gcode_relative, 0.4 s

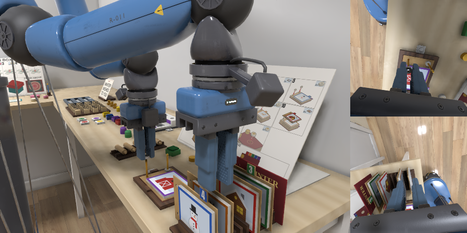R 627 -352 146, 0 0 -100, -75 -66 0, 19. L 458 -127 75, 0 0 -100, 75 66 0, 13. Base. Camera 632 -674 317, -18 95 -26, 98 18 -2

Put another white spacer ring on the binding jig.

T2 G91 G1 X0.1 Y0.2 Z-13.0 A0.0 B0.0 C0.0 S11.5
